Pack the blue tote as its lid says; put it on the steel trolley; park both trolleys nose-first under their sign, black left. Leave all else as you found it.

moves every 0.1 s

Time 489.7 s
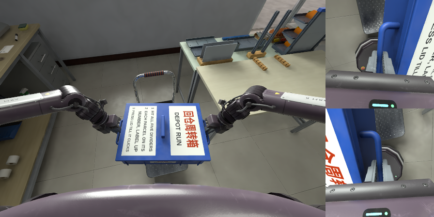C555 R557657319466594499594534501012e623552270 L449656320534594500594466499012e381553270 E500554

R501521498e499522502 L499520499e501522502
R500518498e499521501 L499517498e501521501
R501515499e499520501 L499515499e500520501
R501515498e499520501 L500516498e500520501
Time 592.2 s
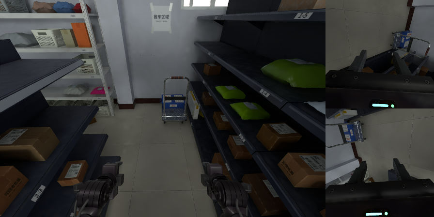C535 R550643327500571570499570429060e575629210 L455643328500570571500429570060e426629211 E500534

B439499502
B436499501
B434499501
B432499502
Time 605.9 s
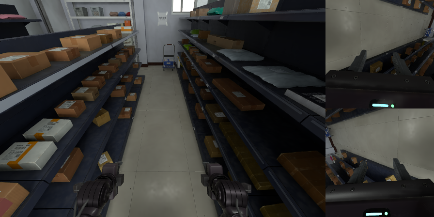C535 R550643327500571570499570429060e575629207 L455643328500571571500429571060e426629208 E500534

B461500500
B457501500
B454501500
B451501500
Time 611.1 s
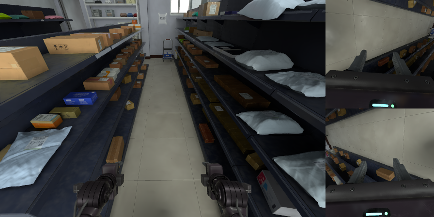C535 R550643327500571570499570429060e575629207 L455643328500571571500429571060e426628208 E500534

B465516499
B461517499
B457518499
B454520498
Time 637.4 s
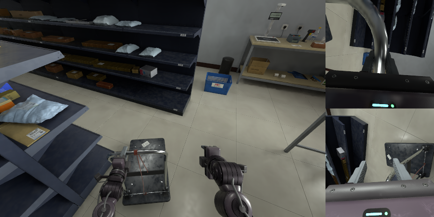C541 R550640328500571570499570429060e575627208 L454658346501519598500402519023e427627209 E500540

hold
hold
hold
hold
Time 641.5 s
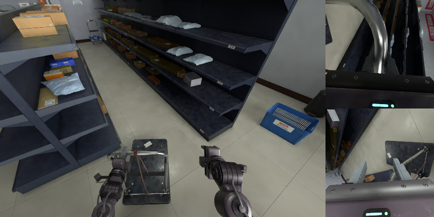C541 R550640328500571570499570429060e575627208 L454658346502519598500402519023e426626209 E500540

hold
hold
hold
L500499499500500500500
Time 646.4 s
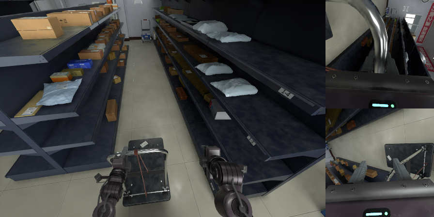C541 R550640328500571570499570429060e575627208 L454658346501520598499402520023e427627209 E500540

hold
hold
hold
hold
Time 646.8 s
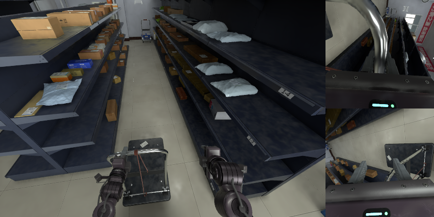C541 R550640328500571570499570429060e575627208 L454658346501520598499402520023e427627209 E500540

hold
hold
hold
hold
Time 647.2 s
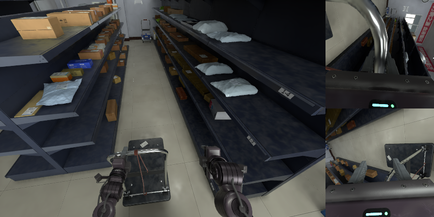C541 R550640328500571570499570429060e575627208 L454658346501520598499402520023e427627209 E500540

hold
hold
hold
hold
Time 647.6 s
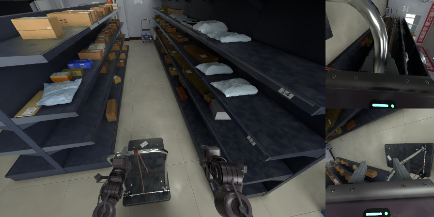C541 R550640328500571570499570429060e575627208 L454658346501520598499402520023e427627209 E500540

hold
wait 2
B503500500
B509501500
B515501501
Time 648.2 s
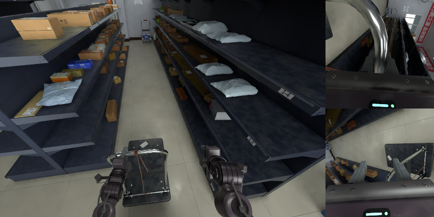C541 R550640329500571571499571429060e575627209 L454658346501520598499402520023e427627210 E500540

B520501502
B526501502
B531501502
B536501502
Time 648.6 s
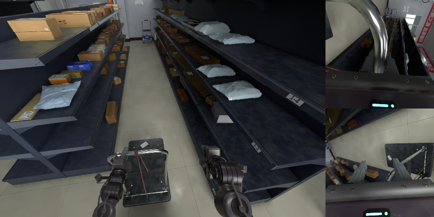C541 R550640329500571571499571429060e575627209 L455658346501520598498402520023e427627209 E500540

B541502502
B545502503
B548502503
B552502503
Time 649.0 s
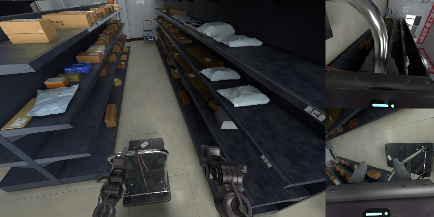C541 R550640329500571570499570429060e575627209 L455658346502520598498402520023e427627209 E500540

B555503504
B558503504
B560503504
B561503504
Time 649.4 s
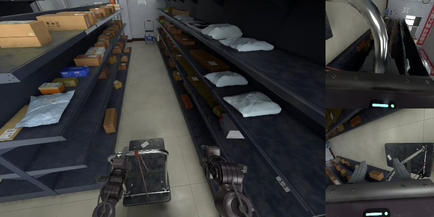C541 R550640329500571570499570429060e575627208 L455658346502520598499402520023e427627209 E500540

B563503504
B564502504
B564502504
B563503504
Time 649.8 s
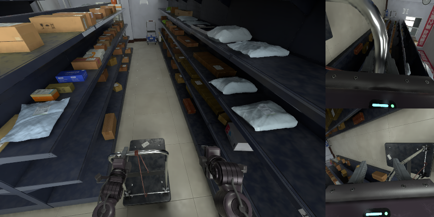C541 R550640328500571570499570429060e575627208 L455658346502520598499402520023e427626209 E500540

B562503504
B561503504
B559503504
B557503504
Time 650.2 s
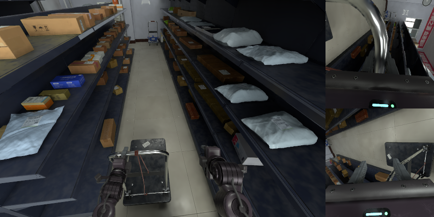C541 R550640328500571570499570429060e575627208 L455658346503520598499402520023e426626209 E500540

B554502504
B550502503
B546502503
B542502502
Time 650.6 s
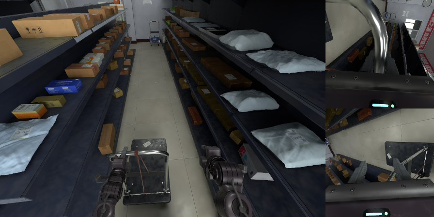C541 R550640328500571570499570429060e575627207 L455658346502520598499402520023e426626208 E500540

B538501502
B533501502
B529501502
B523501502
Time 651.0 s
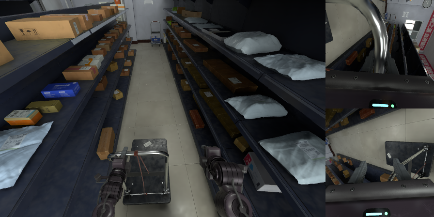C541 R550640328500571570499570429060e575627207 L454658345502520598499402520023e426626208 E500540

B517501501
B512501501
B506501500
hold
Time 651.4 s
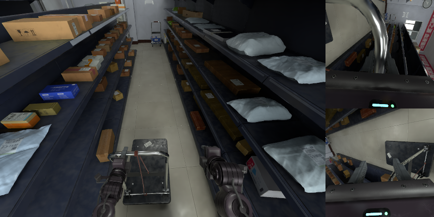C541 R550640328500571570499570429060e575627207 L455658345502520598499402520023e426626208 E500540

hold
hold
hold
hold
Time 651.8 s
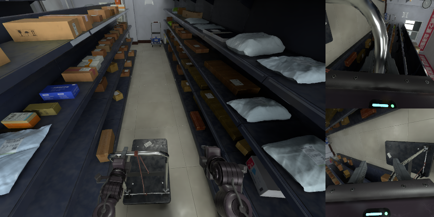C541 R550640328500571570499570429060e575627208 L455658346502519598499402520023e427626209 E500540

L500500500500500500500
hold
hold
hold
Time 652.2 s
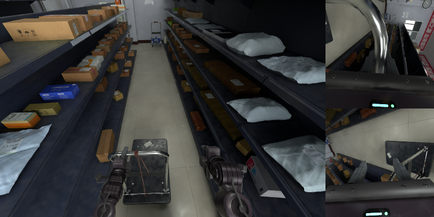C541 R550640328500571570499570429060e575627208 L455658346502520598499402520023e427627209 E500540

hold
hold
hold
hold
hold
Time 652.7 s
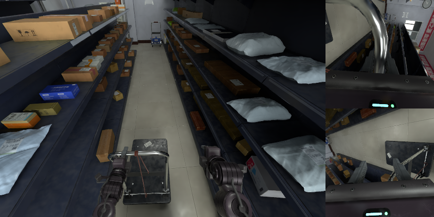C541 R550640328500571570499570429060e575627208 L455658346502520598499402520023e427627209 E500540

B503500500
B508500500
B514500500
B520499500
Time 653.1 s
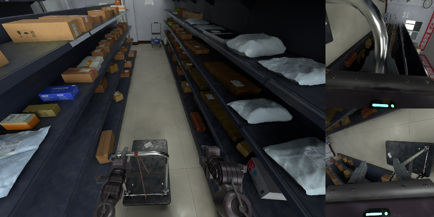C541 R550640329500571571499571429060e575627208 L455658346502520598499402520023e427627209 E500540

L500500503 B525499500
B530499500
B535500501
B540499501
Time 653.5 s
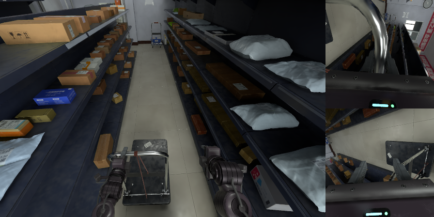C541 R550640329500571571499571429060e575627207 L454658346502520598499402520023e426626207 E500540

B543499501
B547499501
B551499501
B554499501
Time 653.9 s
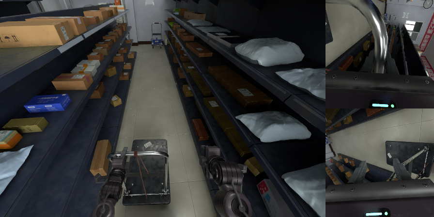C541 R550640329500571571499571429060e575627206 L454658346502520598499402520023e426626206 E500540

B557499501
B559499501
B561499501
B562499501
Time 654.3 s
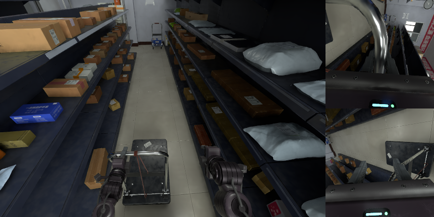C541 R550640329500571570499570429060e575627205 L454658346502520598499402520023e427626206 E500540

B563499501
B564499501
B564499501
B564499501
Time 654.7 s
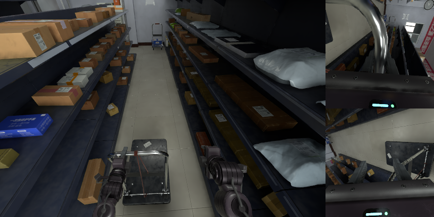C541 R550640329500571570499570429060e575627205 L454658346501520598499402520023e427627205 E500540

B562499501
B561498501
B559498501
B557499502
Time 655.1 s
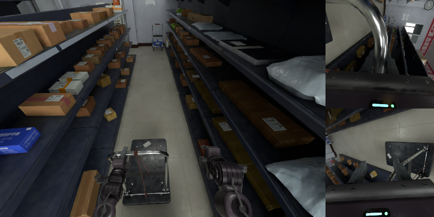C541 R550640328500571570499570429060e575627205 L454658346501520598499402520023e427627206 E500540

B554500501
B551499501
B547499501
B543499501
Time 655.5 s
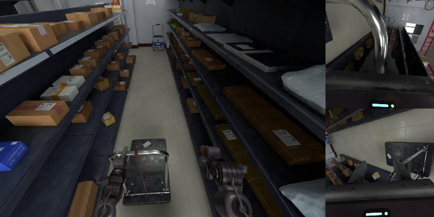C541 R550640328500571570499570429060e575627205 L455658346501520598499402520023e427627206 E500540

B539499501
B535499501
B530500501
B525500500
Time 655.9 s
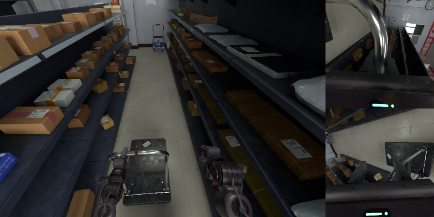C541 R550640328500571570499570429060e575627206 L455658345501520598499402520023e427627207 E500540

B519500500
B514500501
B509500501
hold
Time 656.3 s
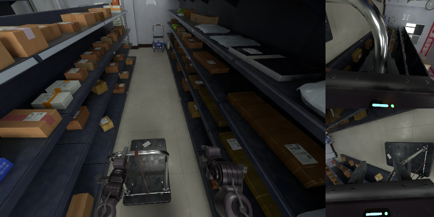C541 R550640328500571570499570429060e575627207 L455658345502520598499402520023e427627208 E500540

hold
hold
L500499499500500500500
hold
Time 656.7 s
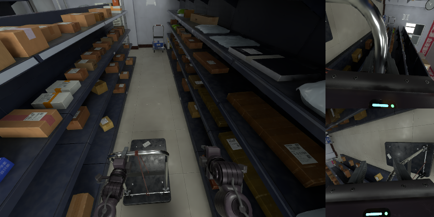C541 R550640328500571570499570429060e575627208 L455658346502519598499402519023e427627209 E500540

hold
hold
hold
hold
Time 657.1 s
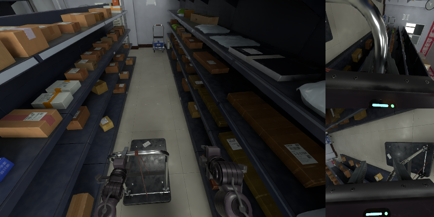C541 R550640328500571570499570429060e575627208 L455658346502519598499402519023e427627209 E500540

hold
hold
hold
hold
hold
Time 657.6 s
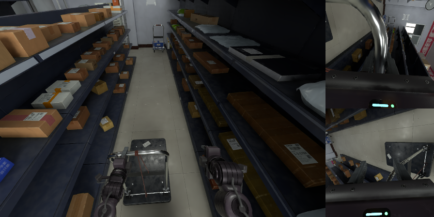C541 R550640328500571570499570429060e575627208 L455658346502519598499402519023e427627209 E500540

B501500500
B503500500
B508500500
B514501500
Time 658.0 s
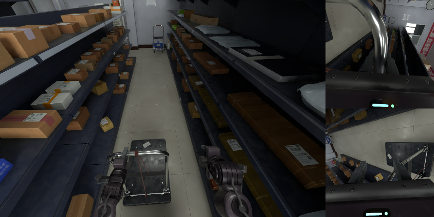C541 R550640329500571571499571429060e575627208 L455658346502520598499402520023e427627209 E500540

B519501500
B524501501
B530502501
B535502501
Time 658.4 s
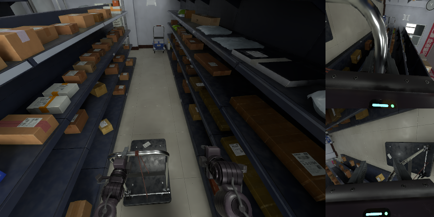C541 R550640329500571571499571429060e575627207 L455658346502520598499402520023e427627207 E500540

B539502500
L498499502 B543502501
B546502501
B550502501
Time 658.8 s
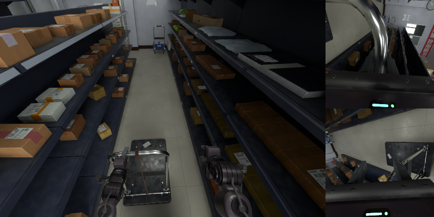C541 R550640329500571570499570429060e575627206 L455658346502520598499402520023e427627206 E500540

B554503501
B557503501
B559503501
B561503501
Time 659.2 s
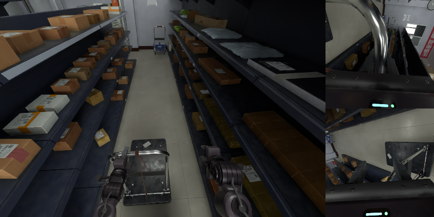C541 R550640329500571570499570429060e575627205 L455658346502520598499402520023e427627206 E500540

B562503501
B563503501
B564503501
B564503501
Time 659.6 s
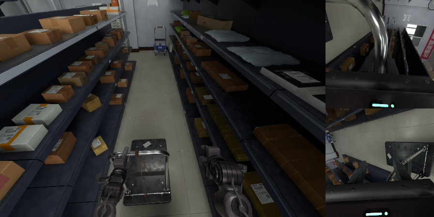C541 R550640329500571570499570429060e575627205 L455658346502520598499402520023e427627205 E500540

B564504501
B563504502
B561503502
B559503501
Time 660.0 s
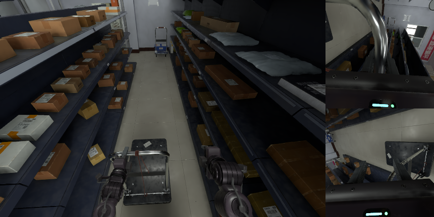C541 R550640328500571570499570429060e575627204 L456658346503520598499402520023e427626205 E500540

B557503501
B555503501
B551502501
B548502500
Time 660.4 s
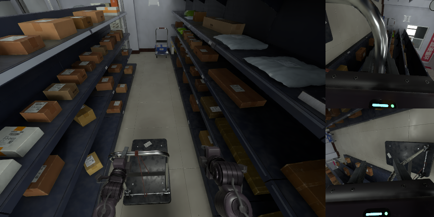C541 R550640328500571570499570429060e575627205 L455658345502520598499402520023e427626206 E500540

B544502500
B540502501
B535502501
B530501500
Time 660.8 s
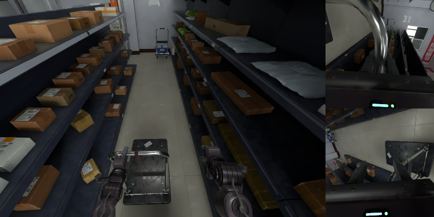C541 R550640328500571570499570429060e575627206 L455658345502520598499402520023e427626207 E500540

B525501500
B520501500
B515501500
B509500500
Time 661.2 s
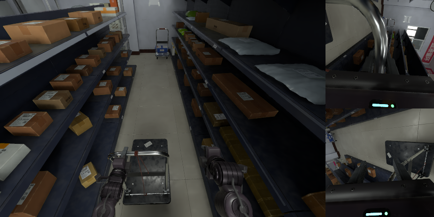C541 R550640328500571570499570429060e575627207 L455658345502520598499402520023e427626208 E500540

hold
hold
hold
hold
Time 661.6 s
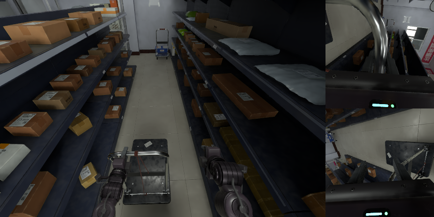C541 R550640328500571570499570429060e575627208 L455658346502519598499402519023e427626209 E500540

hold
L500500500500500500500
hold
hold
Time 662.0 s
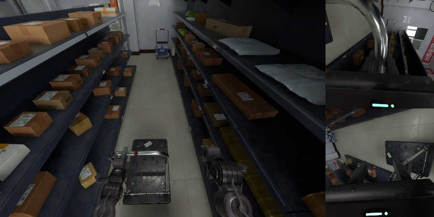C541 R550640328500571570499570429060e575627208 L455658346502520598499402520023e427626209 E500540

hold
hold
hold
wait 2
B501500500
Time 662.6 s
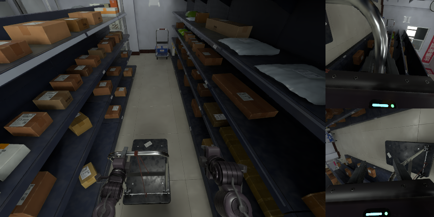C541 R550640328500571570499570429060e575627208 L455658346502520598499402520023e427627209 E500540

B505500500
B510500500
B516500500
B523500500
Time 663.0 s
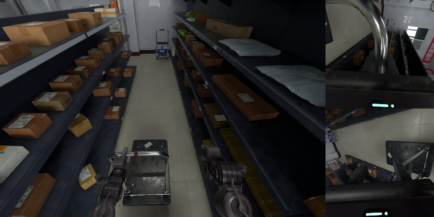C541 R550640329500571571499571429060e575627209 L455658346502520598499402520023e427626210 E500540

B529500500
B533500500
B538499500
B542499500
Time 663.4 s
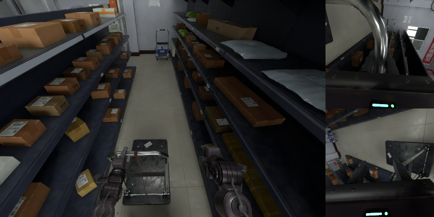C541 R550640329500571571499571429060e575627209 L454658346502520598499402520023e427626210 E500540

B546500500
B550500499
B554500499
B557500500
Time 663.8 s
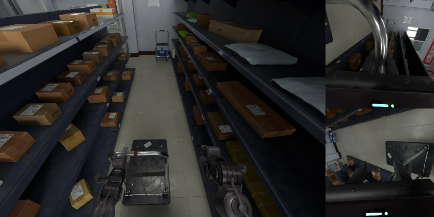C541 R550640329500571571499571429060e575627209 L454658346501520598499402520023e427627210 E500540

B559500501
B561500500
B563500500
B563500500
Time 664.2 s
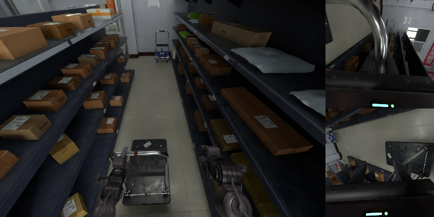C541 R550640329500571570499570429060e575627209 L454658346501520598499402520023e427627209 E500540

B564499500
B563499500
B563500500
B561500500
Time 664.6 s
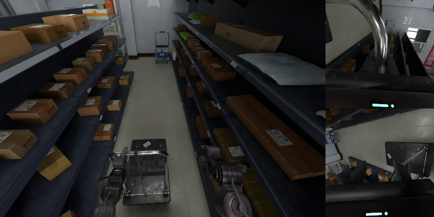C541 R550640328500571570499570429060e575627208 L454658346501520598499402520023e427627209 E500540

B560500500
B557500500
B554500500
L501500499 B551500500
